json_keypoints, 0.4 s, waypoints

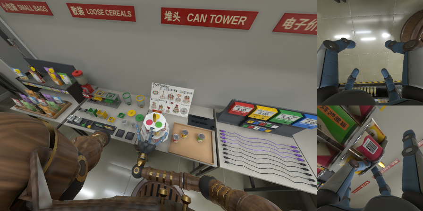R 474 162 181, 99 -4 11, -11 -2 99, 3, tips 0 -9 178, 123 0 175, 1 13 179, -116 0 177. L 79 782 26, 0 0 -100, 64 -77 0, 120, tips 0 70 179, 69 0 179, 0 -69 179, -69 0 179. Base. Camera 109 22 934, 63 15 -76, 23 -97 0
{"right": {"points": [354.7, 166.9, 168.0, 475.1, 161.9, 170.0, 472.6, 161.3, 192.4], "thumb": [0.0, -9.0, 178.1], "index": [122.9, 0.1, 174.8], "middle": [0.5, 13.2, 179.0], "ring": [-115.7, -0.1, 176.6]}, "left": {"points": [79.6, 782.6, 146.5, 124.4, 728.5, 26.6, 34.4, 835.7, 26.4], "thumb": [0.0, 70.2, 179.1], "index": [69.4, 0.0, 179.0], "middle": [0.0, -69.4, 179.0], "ring": [-69.4, 0.0, 179.0]}, "base": [0.0, 0.0, 0.000]}

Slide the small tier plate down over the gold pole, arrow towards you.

{"right": {"points": [336.6, 166.5, 168.1, 458.6, 161.8, 156.0, 452.9, 160.6, 206.7], "thumb": [0.0, -28.2, 177.6], "index": [135.2, 0.1, 166.6], "middle": [0.5, 27.8, 178.4], "ring": [-136.9, -0.1, 165.6]}, "left": {"points": [79.6, 782.4, 146.6, 124.6, 728.1, 26.7, 34.2, 835.9, 26.5], "thumb": [0.0, 70.0, 179.1], "index": [69.8, 0.0, 179.1], "middle": [0.0, -69.8, 179.1], "ring": [-69.8, 0.0, 179.1]}, "base": [-0.1, 0.0, 0.000]}
